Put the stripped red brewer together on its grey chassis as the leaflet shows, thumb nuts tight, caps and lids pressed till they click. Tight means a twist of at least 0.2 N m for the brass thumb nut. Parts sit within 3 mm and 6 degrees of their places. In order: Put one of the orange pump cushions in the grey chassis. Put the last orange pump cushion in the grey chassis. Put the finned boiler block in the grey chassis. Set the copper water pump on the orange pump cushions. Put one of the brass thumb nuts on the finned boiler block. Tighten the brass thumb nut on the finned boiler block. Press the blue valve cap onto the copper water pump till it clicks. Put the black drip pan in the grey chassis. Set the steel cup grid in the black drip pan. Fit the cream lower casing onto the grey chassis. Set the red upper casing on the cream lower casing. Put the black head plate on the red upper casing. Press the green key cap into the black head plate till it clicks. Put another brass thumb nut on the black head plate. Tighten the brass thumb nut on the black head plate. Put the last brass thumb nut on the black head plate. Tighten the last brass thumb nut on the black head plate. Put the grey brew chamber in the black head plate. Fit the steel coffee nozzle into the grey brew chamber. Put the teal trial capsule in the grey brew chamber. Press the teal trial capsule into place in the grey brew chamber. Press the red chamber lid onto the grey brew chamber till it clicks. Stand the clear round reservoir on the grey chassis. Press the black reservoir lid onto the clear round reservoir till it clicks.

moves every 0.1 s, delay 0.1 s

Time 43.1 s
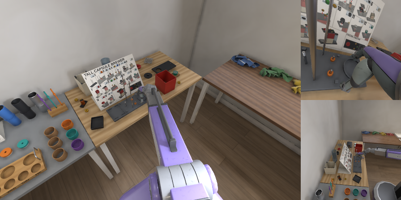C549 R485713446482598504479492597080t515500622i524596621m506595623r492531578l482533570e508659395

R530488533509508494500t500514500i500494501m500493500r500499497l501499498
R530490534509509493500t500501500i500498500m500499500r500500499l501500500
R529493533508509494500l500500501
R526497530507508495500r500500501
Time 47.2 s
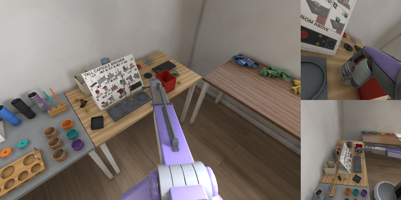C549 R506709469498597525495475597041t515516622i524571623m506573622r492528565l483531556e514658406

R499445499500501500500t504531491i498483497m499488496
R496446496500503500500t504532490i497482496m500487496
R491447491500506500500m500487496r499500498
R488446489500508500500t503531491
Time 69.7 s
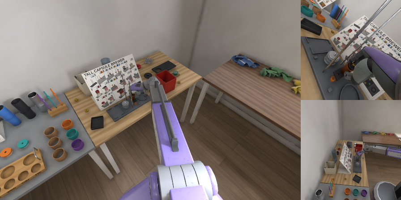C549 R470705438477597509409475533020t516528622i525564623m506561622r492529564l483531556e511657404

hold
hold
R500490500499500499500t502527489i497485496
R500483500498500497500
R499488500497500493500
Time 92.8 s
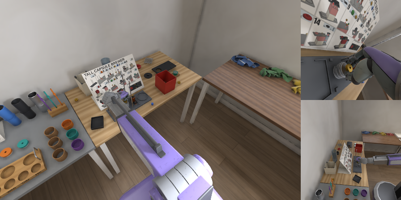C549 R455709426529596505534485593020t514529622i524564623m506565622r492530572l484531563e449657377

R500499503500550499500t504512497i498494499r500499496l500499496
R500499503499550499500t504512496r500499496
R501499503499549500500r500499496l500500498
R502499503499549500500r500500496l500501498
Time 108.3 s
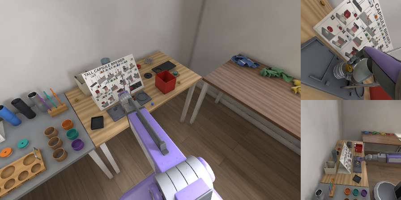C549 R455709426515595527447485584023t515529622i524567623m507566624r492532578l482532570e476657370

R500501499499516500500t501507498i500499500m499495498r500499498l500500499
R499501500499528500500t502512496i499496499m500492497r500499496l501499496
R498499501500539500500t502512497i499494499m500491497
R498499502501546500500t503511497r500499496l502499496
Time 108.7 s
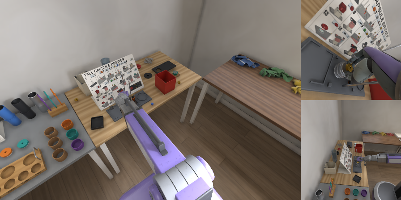C549 R455709426520596522466486593021t514531622i524567623m506566623r492531577l482532568e470657369

R498499503501549499500r500499496l501500496
R498499503501550499500r500499496l501499496
R499499503500551499500t504511497r500499496l501499496
R500499504500550499500r500499496l501500496
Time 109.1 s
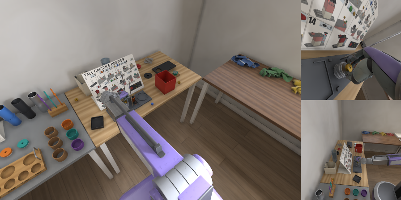C549 R455709426530596502543485589020t513530622i524566623m506564623r492530571l483531562e444658382

R500500504500549499500r500499496
R501500504500549499500t505512496m500494497r500499496l500500498
R502499504499549500500t506512496r500500496l500500498
R502499503499544500500
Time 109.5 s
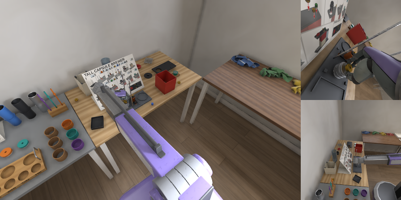C549 R455709426525596485587485547019t512530622i524565623m506564623r492529568l484531559e435658398

R502499503499526499500r500500497
R501499502499509499500
hold
Rt507512497m499492498r499500498
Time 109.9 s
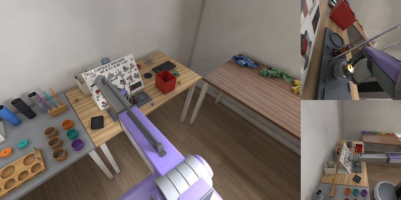C549 R455709427517595475598484508020t513530621i524566623m507565623r492529565l483531557e433659413

Rt505508498i499497499m500495498r500500499
Rt501502500i500499500m500499500
R501499501500495500500t500499500i500501500m500501500r501500500
R501499500500484500500
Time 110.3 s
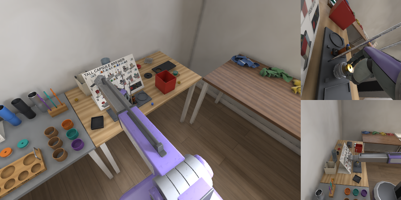C549 R455709427517595475598484509021t512530622i524566623m506566623r492528565l483531557e433659412

R500500499500472500500t500499500i500501500m500501500
R500500497500460500500i500502500m500501499r499500500
R500499496500454500500t500499499i500502500m500502499
R501499496501451500500i500501500
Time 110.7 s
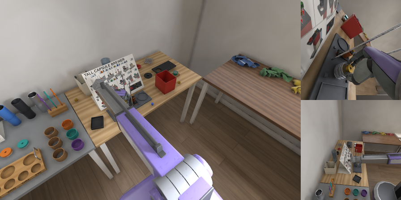C549 R455709427525595482588485545025t512527622i524567623m506567623r493528565l484531557e434659400

R501499496501451501500
R501499495500450501500
R502499495500450501500
R502499496501451501500m500501500l500500501
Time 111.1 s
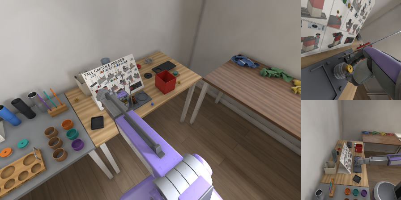C549 R455709426531595502537486592027t512526621i524568623m506569623r492528566l483531557e447658379

R503499497501452501500t501499500r500500503l500499505
R503499497501457501500t502499501r499502506l499500508
R503499497500461501500i500501500r499502508l500500506
R503499499501470502500r499501506l500502508
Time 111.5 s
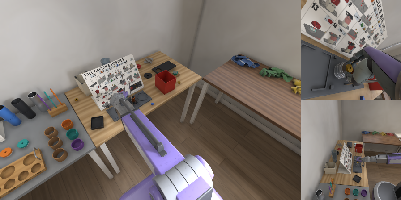C549 R455709426521595522465486593028t514526622i524568623m506570623r492529571l482530562e472657369

R503498501501485502500t501500500r500500504l500502506
Rr500501503
Rr500501502
Rl500501502
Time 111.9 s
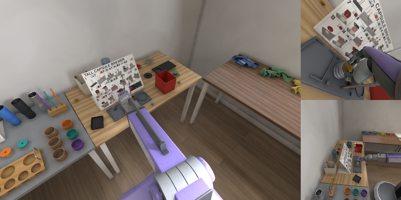C549 R455709426516595526447485584029t515526622i524569623m506570623r491530577l482532568e476657370

Rt500503500i500498500m500498500
Rt500505500i500496500m500496500l500500502
Rm500496500
Rt500504500i500496500m500496500
R500500499500506500500t500501500i500499500m501500500
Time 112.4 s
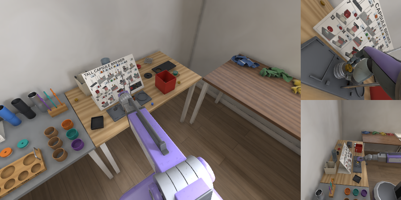C549 R456709426515595526447485584023t515529622i524567623m506566623r491531578l482532571e477657370

R499500500500518500500t501506498i499498499m500498499r500500498l501500499
R498500500500530500500t501510497i499495499m500495498r500499496l501499497
R498500502500541500500t502511497i499494499m499493498l502499496
R499499503501548500500t503510497r500499496l502499496
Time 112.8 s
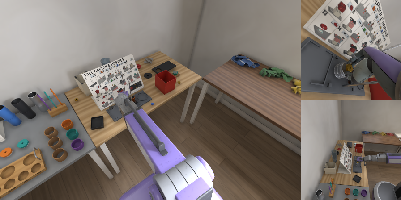C549 R455709426522596520476486596021t513531622i524566623m506567623r491531576l482531568e464657370

R499499503501550499500t504511497i499494499r500499496l502500496
R499500503500550499500r500499496l501499496
R500500503500550499500t505512496r500499496l501499496
R501500503500550499500r500499496l501499496
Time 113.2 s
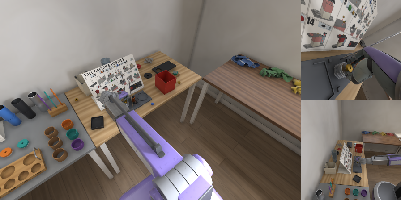C549 R455709426529596501545485588020t513530622i524565623m506565623r492529572l483530563e443658382

R501500503500550499500r500499496
R502500504499551499500r500499496
R502500503499550500500r500499496l500501499
R502499503499541500500
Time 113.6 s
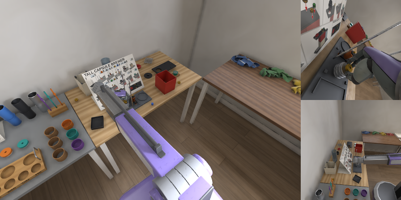C549 R455709426524596484589485544020t513530621i524565623m506565623r492528569l484529559e434658399

R502499502499521499500
R502499501499507499500r500500497l500501499
hold
hold
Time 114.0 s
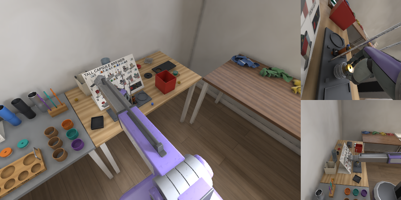C549 R455709427517595475598484508020t514531621i524565623m506565623r492528566l483531557e433659413

Rt503506499i500497500m500497499r500500499
R501500500500497500500t500501500i500499500m500499500r500500501l500500501
R501500500500487500500t500499500i500501500m500501500
R500500499500474500500
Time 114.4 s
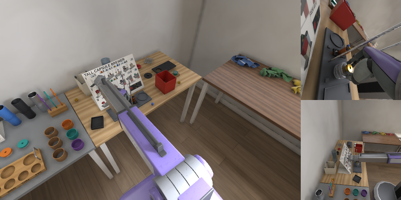C549 R455709427518595476598484512021t513530622i524566623m506566623r492528566l483531557e433659412

R500500497500462500500t500499500i500502500m500501500
R500500496500454500500t500499500i500502500m500501500
R501500495500451500500t499498500i500503500m500502500
R501500495500450500500
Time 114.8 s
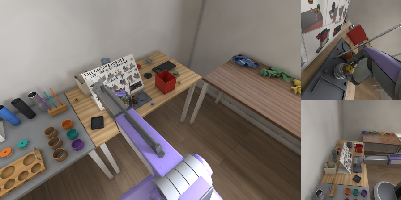C549 R455709427528595489576485563025t514527622i524567623m506568623r492528566l483531557e435658395

R501499496500450500500
R502499496501450501500r500500501l500500501
R503499496501450501500t501500500r500500503l500499505
R503499496501451501500l500500506
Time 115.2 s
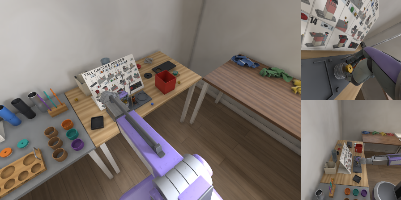C549 R455709426529595510515486598028t514526622i524569623m506569623r492528567l483531558e451658376

R503499497500456501500r500500503l500501505
R503500497500461501500t501499500r500501503l500501505
R503499499501468501500r499503506l500501505
R503498500501481501500l500501504
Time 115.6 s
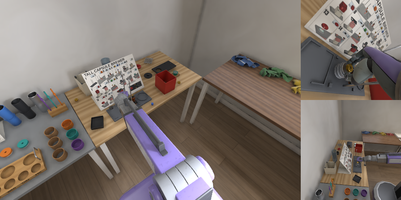C549 R455709426518595525451486586028t515526622i524569623m506569623r492529573l482531565e474657369

Rr499502504
Rl500501502
Rr500500502l500501502
Rt500502500i500494499m501497499r500500501l500500503
Rt500505500i500493499m501494499
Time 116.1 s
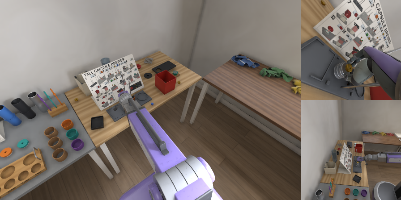C549 R456709426516595526447486583029t515526622i524569623m506569623r491531578l482532568e477657370

Rm500495500
R501499500500501501500t500501500i499500500m500501500
R500499499500505500500t500504499i499498500m500499499r500500499
R500500499500515500500t501508497i499495499m500496498r500499496l501500497
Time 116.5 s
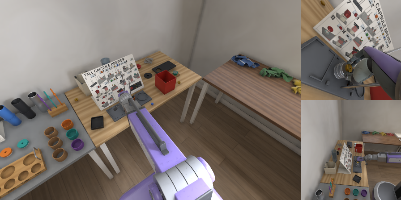C549 R455709426515595526448485584024t515528622i524567623m506567623r491531578l482532570e476657370

R499500500500527500500t501511497i499493499m500494498l502499496
R498500501500539500500i499493498r500499496
R498499502501547500500i499492498m499492497r500499496l502499496
R499499503501550499500t503509497r500499496l501499496
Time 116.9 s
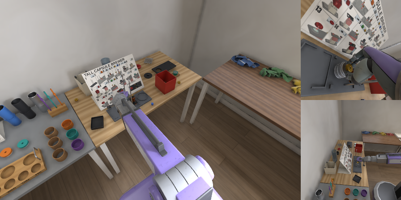C549 R455709426523596518480486597021t514531621i524566623m507567623r491530575l483531566e465657370

R500500503501550499500t504510497m500493498r500499496l501499496
R500500503500549499500r500499496l501499496
R500500503500550499500t505511497i499494499m500495499r500499496
R500500503499550499500r500499496l500500498
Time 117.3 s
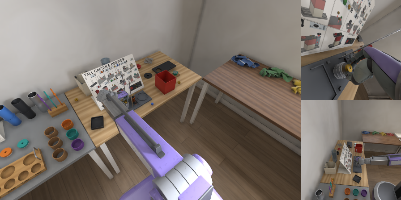C549 R455709426529596497557485580020t513530621i524565623m507565622r492529570l484530560e440658386

R501500503499550500500r500499496l500501499
R502500503499549500500
R502500503499544499500t506511497r500500496l500501499
R501499502499526499500
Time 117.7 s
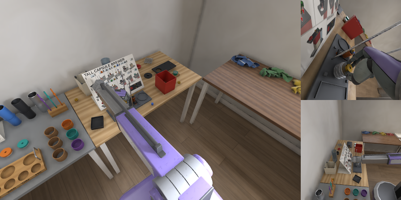C549 R455709427520596478596485523020t513530621i524565623m506565623r492528567l483530558e433659410

R501499501499509500500
hold
hold
Rt504507498i499496499m500496498
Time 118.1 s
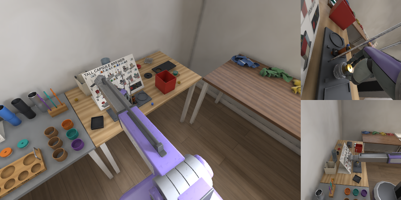C549 R455709427517595475598485508020t514530621i524565623m506565623r492528565l483531557e433659413

R501500500500497500500t501502500i500499500m500499500r500500499
R500500500500486500500t500499500i500501500m500501500r500500501
R500500499500474500500r499500500
R500500498500463500500t500499500i500501500m500501500r500500499
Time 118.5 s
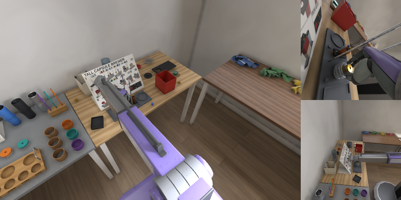C549 R455709427519595476597485517022t514529622i524566623m506566623r492528566l483531557e433659410

R500500496500455500500t500499500i500502500m500501500r500500499
R500501495500450500500t499497500i500503500m500502500
R501501495501450500500i500502500
R502500495501450500500
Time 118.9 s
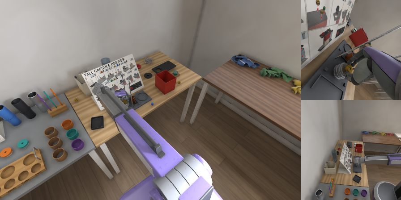C549 R455709427530595493564485576026t514528621i524568623m506568623r492528566l483531557e442658384

R502499496501450500500m500501500r500500502l500500502
R503499496500450501500t501500500r500500503
R503499496500450501500l500500508
R503499497501456501500r500502506l500500506
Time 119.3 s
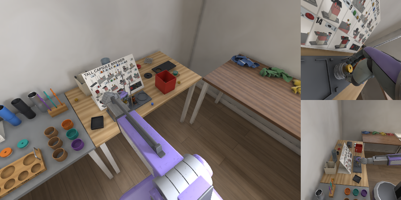C549 R455709426527595514497486599028t514526621i524569623m506570623r492528568l483531559e462657370

R503500498501462501500l500500506
R503499499500468502500r500501504l499502507
R503498500501481502500r500501503
Rt500500501r499501503
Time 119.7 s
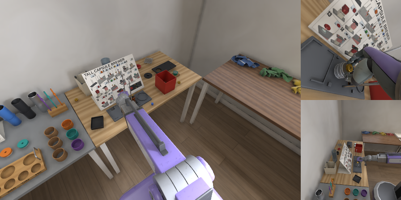C549 R455709426516595526449486585028t515526621i524569623m506570623r492530575l482531568e476657370

Rl500501502
Rr500501501
Rt500502500i500497500m500497500
Rt500506500i500495500m500494500l501500501
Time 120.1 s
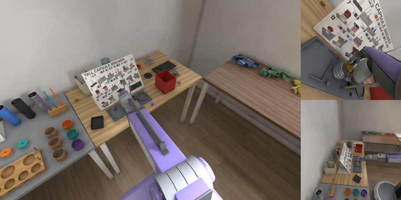C549 R455709426515595527447485583028t515526622i524569623m506570623r491531578l481533570e477657370

R501499500500501500500i500495500m500494500
Rt501503499i499498500m500499499
R500499499500504500500t501507497i499497499m500497498r500499498l501500499
R500500499499515500500t502511496i499494498m500495497r500499496l501499496
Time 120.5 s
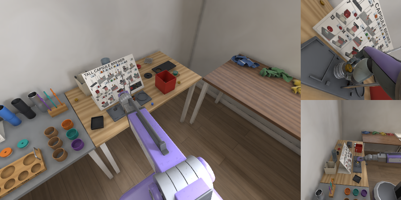C549 R456709426515595527448485584023t515528622i524566623m506566623r492531578l482532570e477657370

R499500500499528500500t502511496i499493498m500494497l502499496
R498500501500539500500r500499496l502499496
R498499502501547499500r500499496l502499496
R498499503501549499500t504509498r500499496l501499496
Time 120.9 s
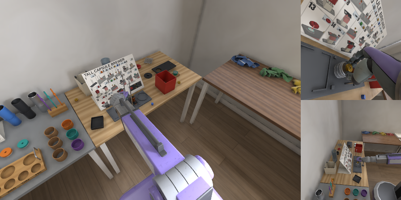C549 R455709426526596514499486599020t513530621i524566623m506566622r492530573l483531565e460657371

R499499503501550499500m500494499r500499496l501499496
R499499503501551499500t505510497m500495499r500499496l500500497
R500500503500550499500t506511497r500499496l500500497
R501500503500550500500i499495499r500499496
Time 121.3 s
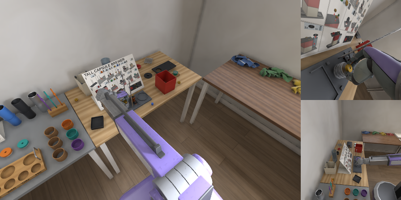C549 R455709426529595494564485575020t512529621i524565623m507565623r492529569l483530560e440658386

R501500503500550500500r500499496l500501498
R502500503499550499500
R502500503499544499500
R502500502499526499500t507511497r499501498l501500499
